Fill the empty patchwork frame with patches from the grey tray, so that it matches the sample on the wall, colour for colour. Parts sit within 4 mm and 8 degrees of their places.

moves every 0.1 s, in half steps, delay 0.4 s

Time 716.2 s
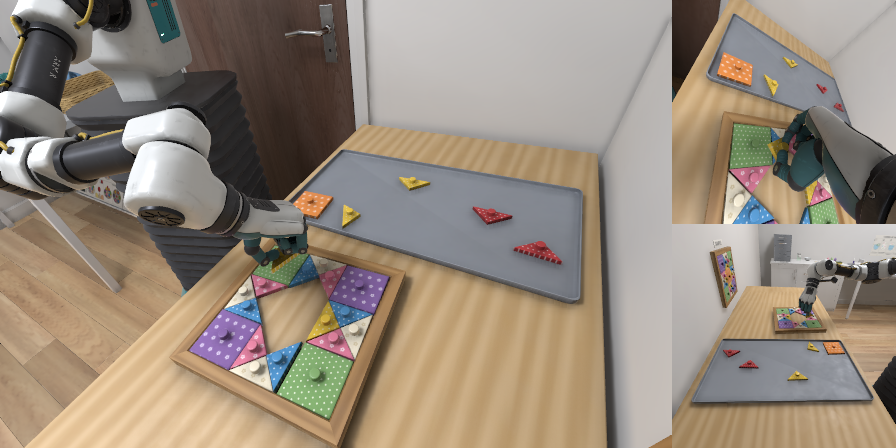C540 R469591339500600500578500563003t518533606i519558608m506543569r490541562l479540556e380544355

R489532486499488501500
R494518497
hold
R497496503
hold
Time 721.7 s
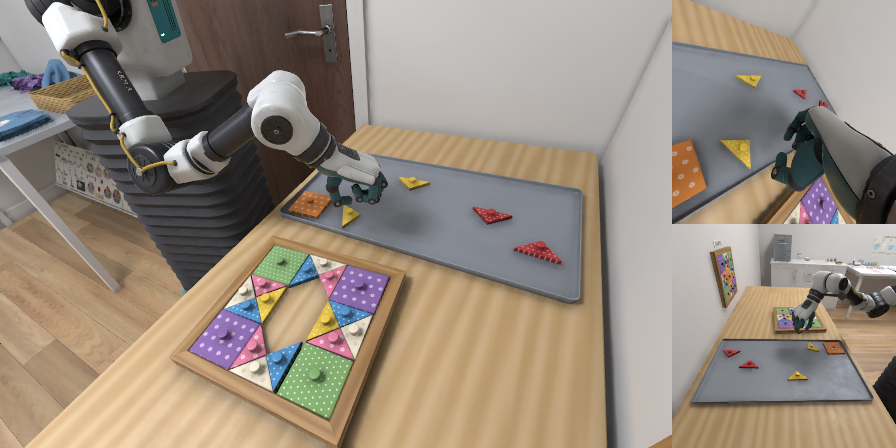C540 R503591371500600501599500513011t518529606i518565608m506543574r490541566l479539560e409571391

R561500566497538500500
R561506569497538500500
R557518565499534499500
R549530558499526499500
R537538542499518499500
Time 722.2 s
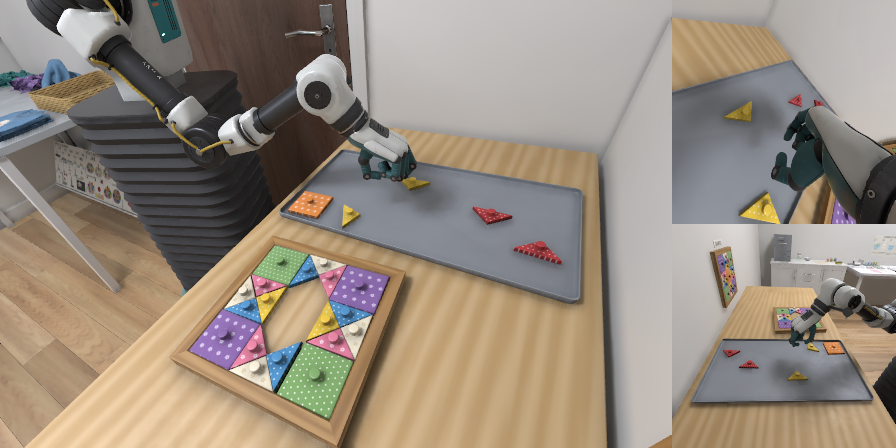C540 R518591388500600501598501480011t518529606i518565608m506543574r490541566l479539560e425571417

R523536525
R508526511
R501512504
hold
hold
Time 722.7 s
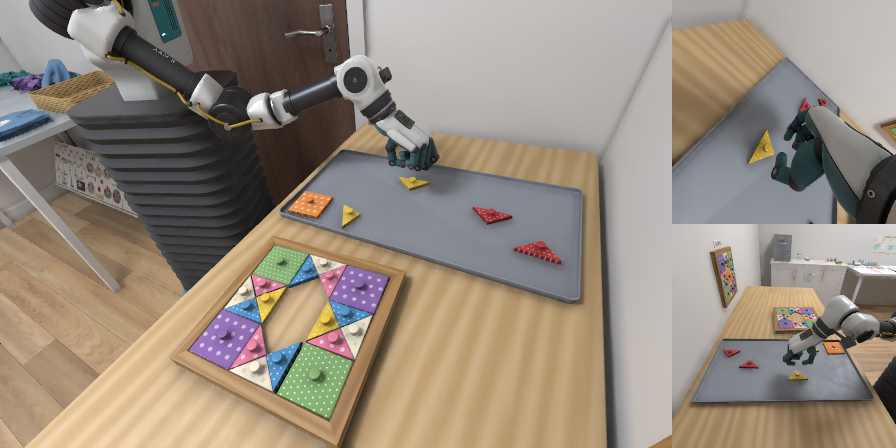C540 R532596402500600500589500455011t518529606i518565608m506543574r490541566l479539560e434564433

hold
hold
hold
R497498500
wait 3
R497508503
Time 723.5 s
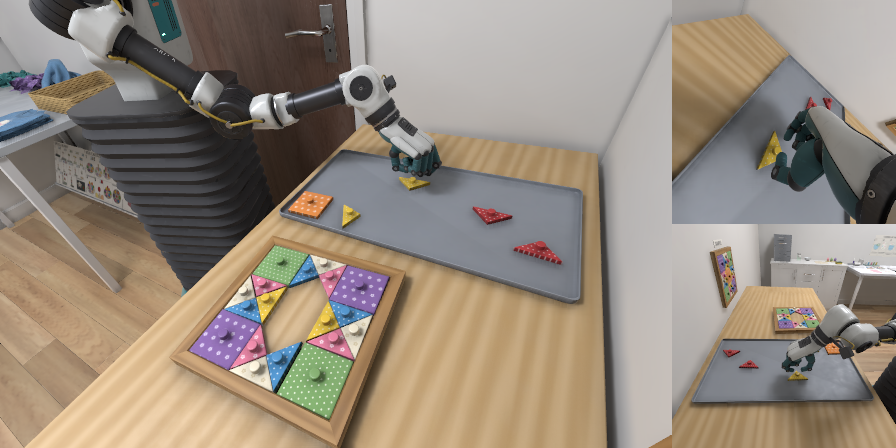C540 R533600404500600500589500454011t518529606i518565608m506543574r490541566l479539560e434564433

R497522503
R497528503
R497520503
R497510503
hold
hold
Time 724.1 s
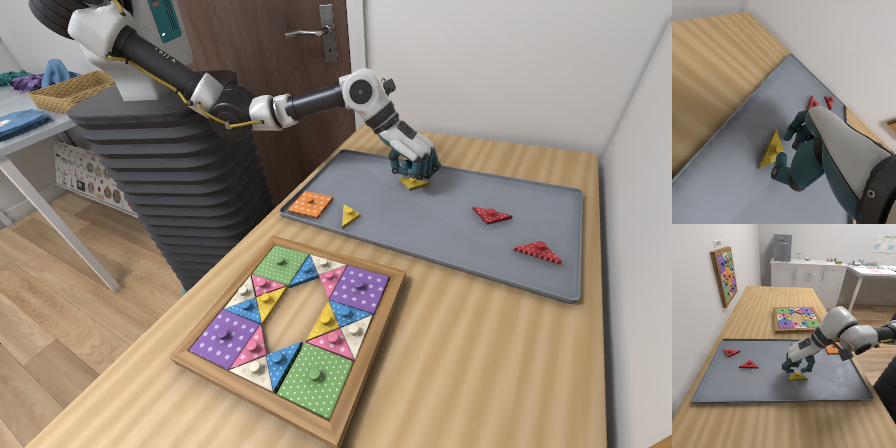C540 R533603404500600500589500454011t518529606i518565608m506543574r490541566l479539560e434565433

Rt500505500i500495500
hold
Ri500495500
Rt500502500i501495500
Rt500497500i501497500
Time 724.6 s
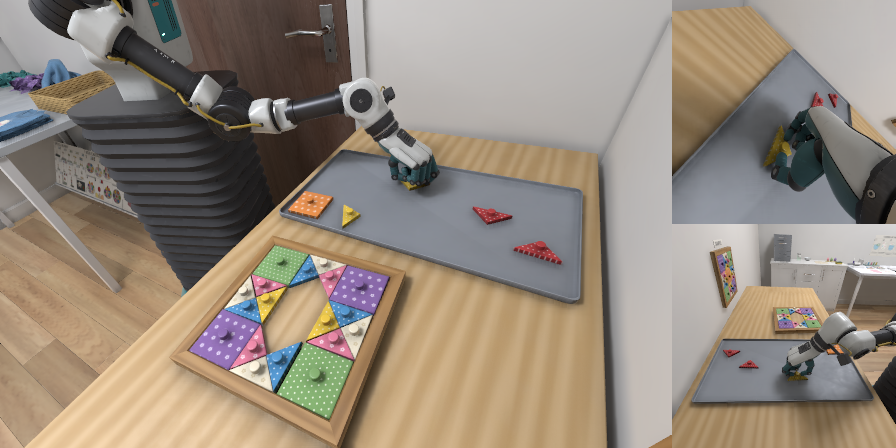C540 R533606404500600500589500454010t518529606i518565608m506543574r490541566l479539560e433565433

Rt500499499i500499499r500500499l500500499
R499494501m500500498r500500498l500500498
R499476501t500503499i500498499m500500497r500500497l500500497
R499454499
R493440490m500500498r500500498
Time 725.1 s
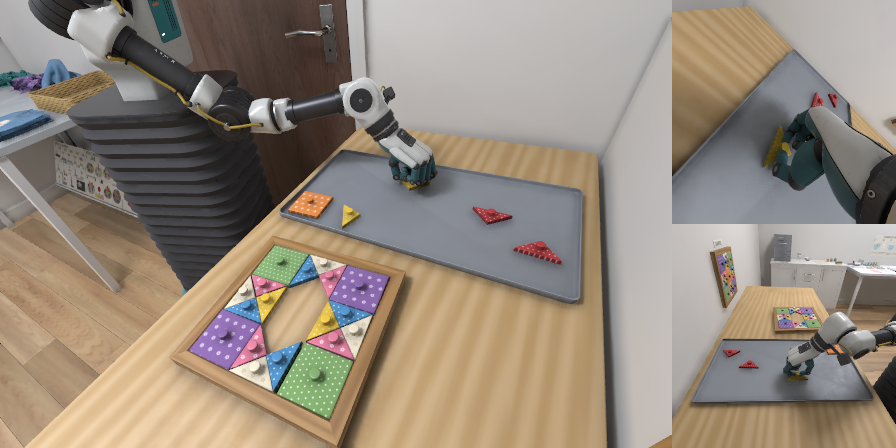C540 R533606404500600500589500454005t518531606i519559608m506543574r490541566l479539560e433565433

R482438476l500500499
R462444450
R448456428m500500499
R438474415500498503500
R436486411
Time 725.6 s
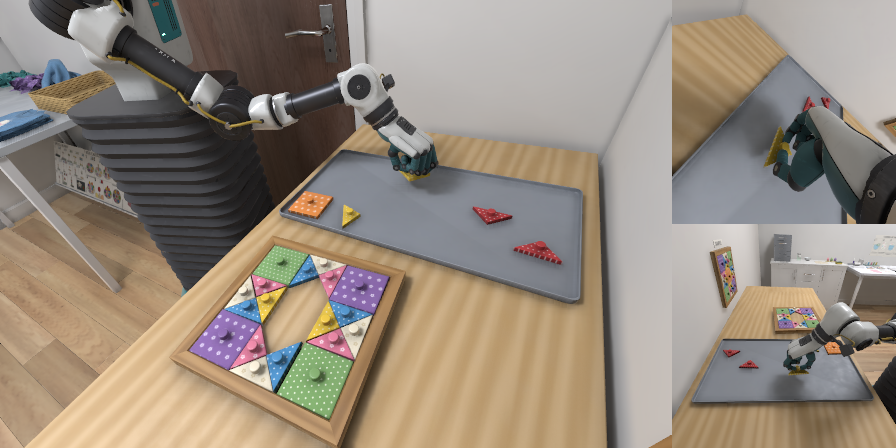C540 R532598402501600500589499454003t518533606i518559608m506543570r490540562l479539557e434565433

R434494408500498500500
R435496409
R436496411
R435496409
R435496409500498500500
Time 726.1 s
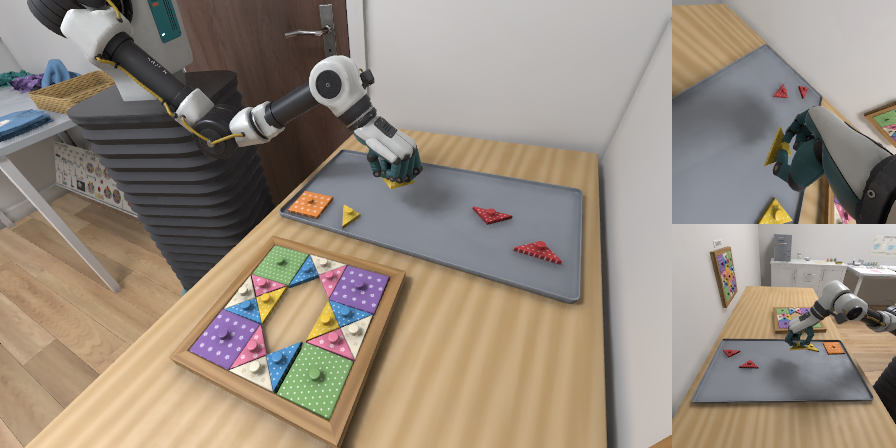C540 R518591383500600500589500455003t518533606i518559608m506543569r490540562l478539556e428570421

R434496408
R435496409
R436496411
R435496409500498500500
R436494411500498500500
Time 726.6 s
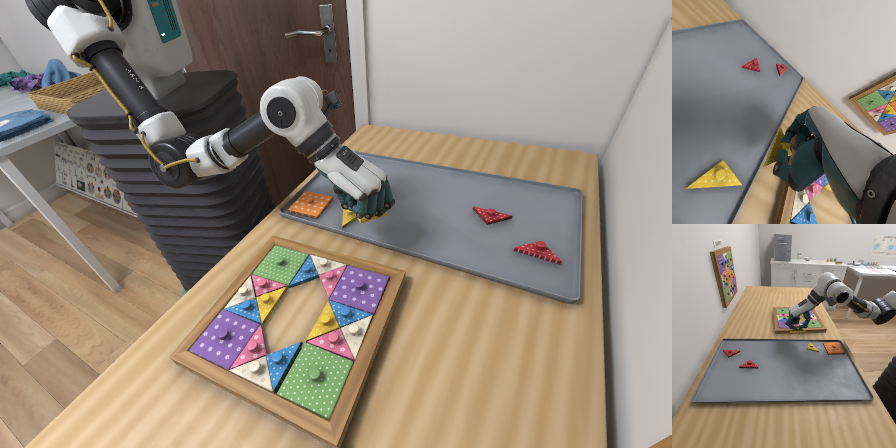C540 R502591359500600500590500456003t518533606i518559608m506543569r490540562l478539556e412573398

R435494409
R434496408
R435500409
R436506411500498500500
R445518422
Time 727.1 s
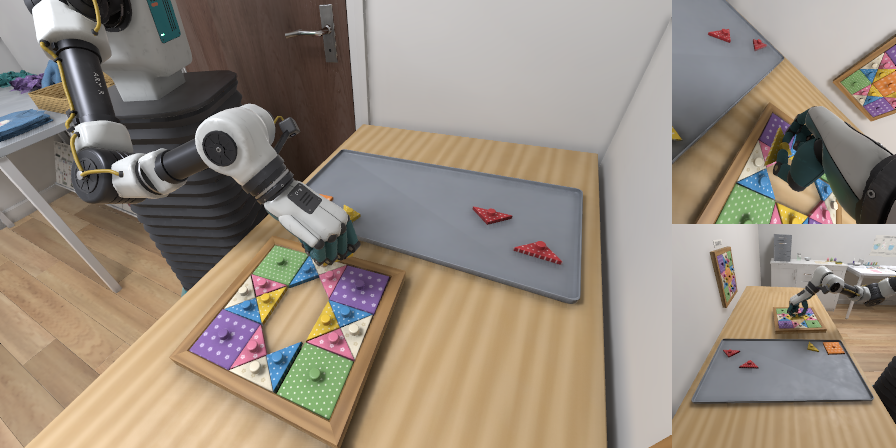C540 R486591336500600500590500457003t518533606i518559608m506543569r490540562l478539556e393565374

R455528438
R470534462
R483532480
R493520496
R497506500
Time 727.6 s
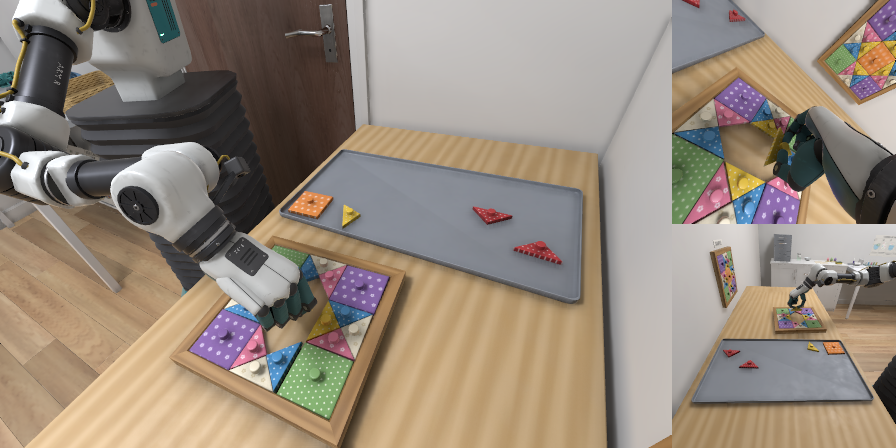C540 R471594314500600500591500458003t518533606i518559608m506543569r490540562l478539556e376548358

hold
hold
hold
hold
hold
hold
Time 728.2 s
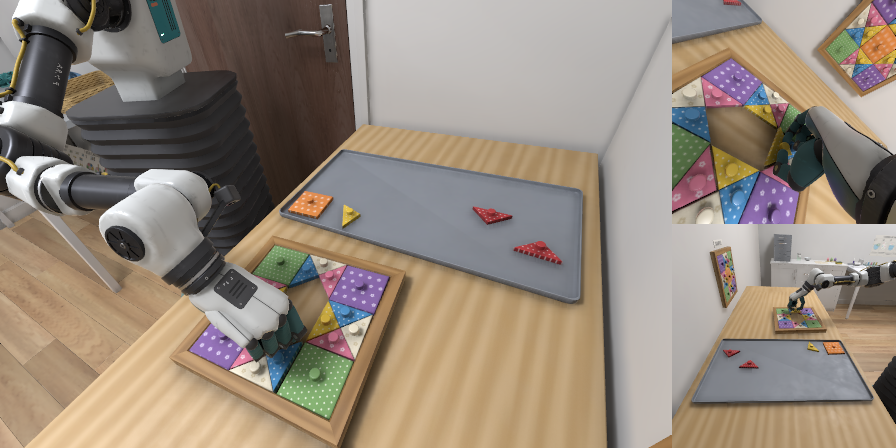C540 R468600310500600500591500458003t518533606i518559608m506543569r490540562l478539556e375548358

R499494504
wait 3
R497500503500502500500
R497504503500504500500
R497510503
R497512503
R497510500
R496506499
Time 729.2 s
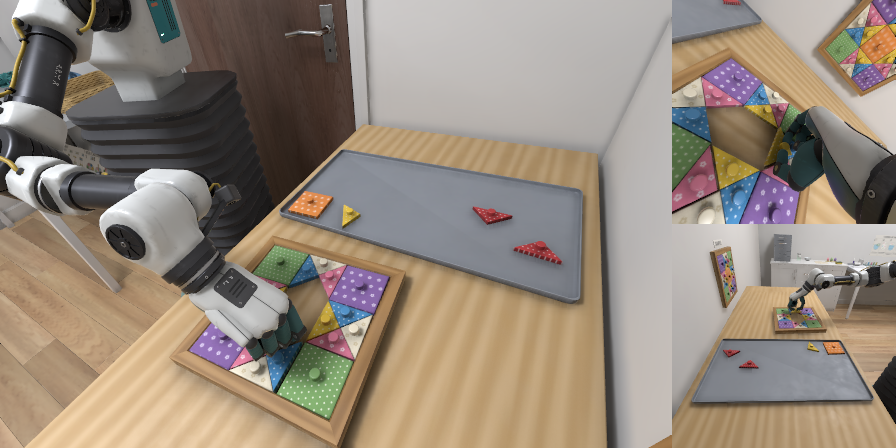C540 R468600310500600500590500457003t518533606i518559608m506543569r490540562l478539556e375548358

R496502499
R494500500
hold
hold
R499496501
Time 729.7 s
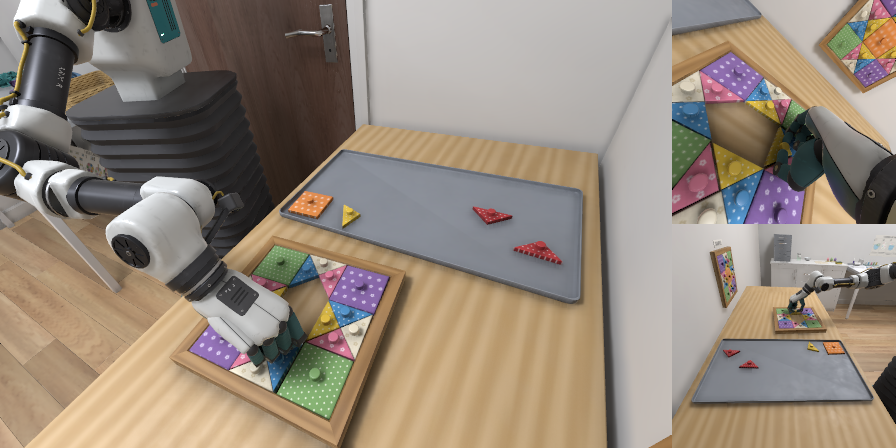C540 R467603309500600500590500457003t518533606i518559608m506543569r490540562l478539556e375550359

hold
hold
Ri500499499
Ri500500501
Rt500498500i500502500
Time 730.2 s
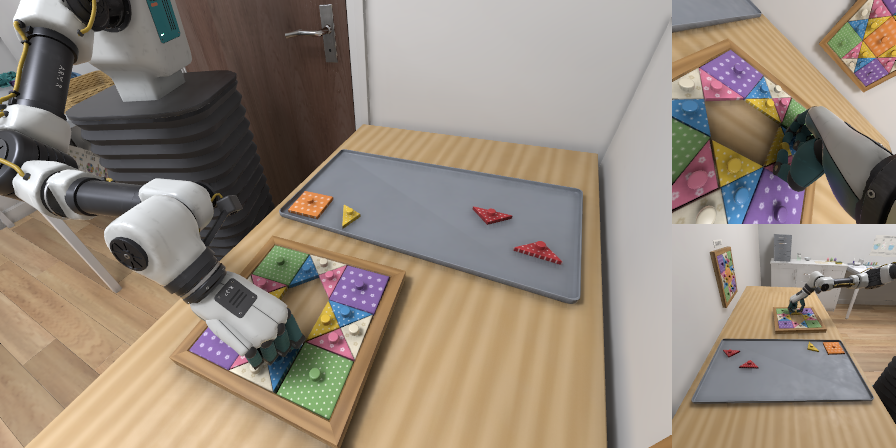C540 R467604309500600500590500457003t518533606i518559608m506543569r490540562l478539556e375550359

Rt500495501i500504500
Rt500495502i500504500
Rt500498500i499504500m500500501r500500501l500500501
Rm500500503r500500502l500500502
Rm500500504
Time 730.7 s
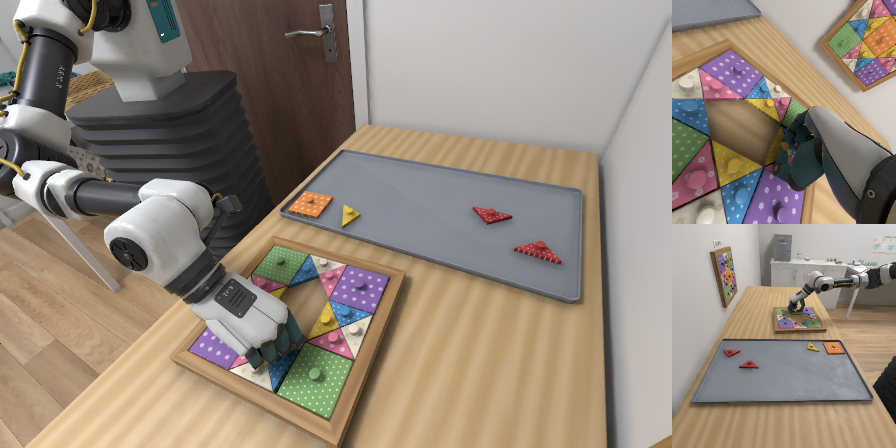C540 R467604309500600500590500457005t518532606i518560608m506543569r490540562l478539556e375550359

Rr500500502l500500502
Rm500500502r500500502
R499484504l501500501
R499466504r500500501
R503450511500504500500
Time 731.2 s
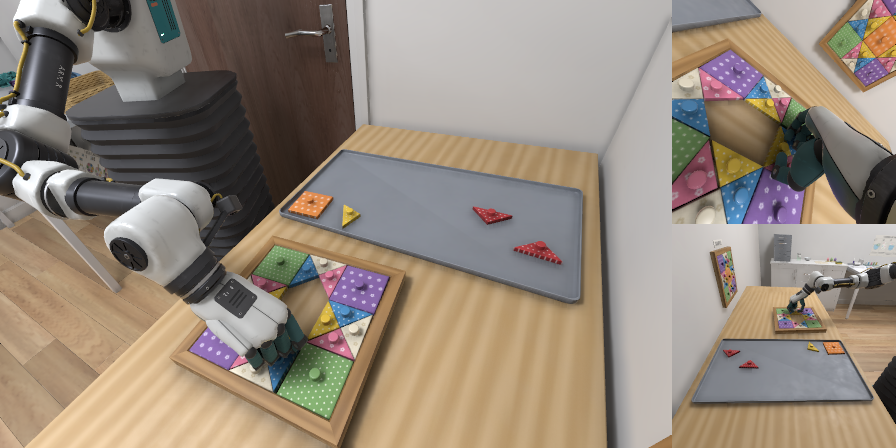C540 R467604309500600500590500457010t518529606i517565608m506543573r490540564l478539558e375550359

R510444530500512500500
R518450555500522500500
R528462579500530500500
R535476592500538500500
R540486596500540500500
R540494596499542501500
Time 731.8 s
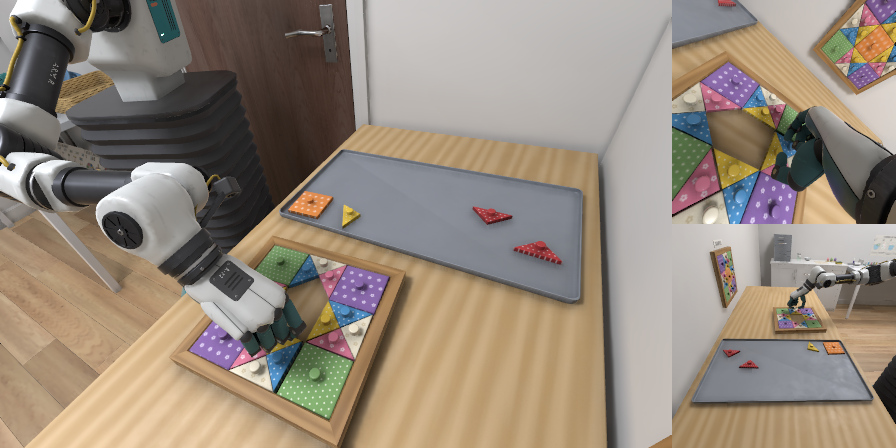C540 R468596312500600500589500453010t518529606i517565608m506543574r490540566l479539559e373546357

R540498599499542501500
R538498600500542500500
R538498600501540501500
R540498599500540503500
R540498599500540503500
